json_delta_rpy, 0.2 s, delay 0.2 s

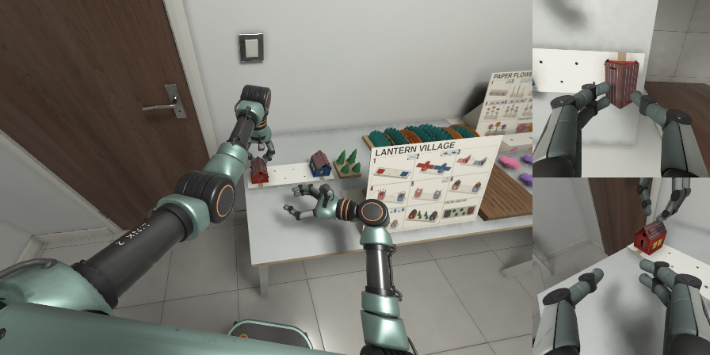R 507 -29 103, 35 85 -39, 92 -38 0, 50, tips 0 -34 146, 12 33 146, -12 33 147. L 662 106 121, 0 0 -100, -26 97 0, 28, tips 0 22 144, 12 -23 147, -12 -23 147. Base. Camera 131 10 657, 64 8 -77, 13 -99 0

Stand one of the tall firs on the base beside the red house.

{"right": {"grip": 0.39}, "left": {"position": {"x": 0.0, "y": 0.2, "z": 1.7}, "grip": 0.36, "thumb": {"thumb_x": 0.0, "thumb_y": 1.3, "thumb_z": 0.0}}}
